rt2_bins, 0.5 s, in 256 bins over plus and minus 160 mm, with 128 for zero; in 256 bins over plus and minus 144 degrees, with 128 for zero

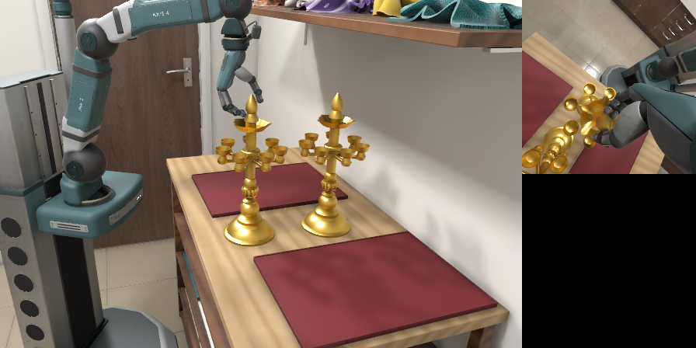R 522 21 365, 55 25 -80, -73 -33 -60, 38, tips 15 20 125, 22 73 125, 4 73 125. Base. Camera 743 -1002 619, -17 91 -39, 98 19 3

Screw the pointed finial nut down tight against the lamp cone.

0 131 127 128 128 128 176 153 128 128 128 128 128 128 128 128 128 128 128 128
